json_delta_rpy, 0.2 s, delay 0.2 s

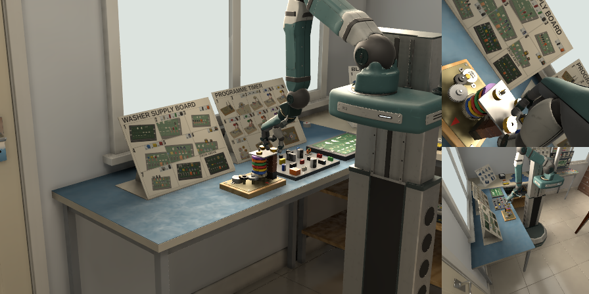R -3 -425 918, -19 -2 -98, 8 -100 1, 21, tips 15 21 124, 15 72 125, 6 43 71. Base. Camera 1664 1004 1625, -67 -68 -31, -71 70 -1

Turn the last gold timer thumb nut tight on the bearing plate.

{"arm": {"position": {"x": -1.1, "y": 1.5, "z": -0.4}, "rotation": {"roll": 0.2, "pitch": -4.4, "yaw": -6.5}, "middle": {"middle_x": 0.0, "middle_y": -0.1, "middle_z": 0.9}}}
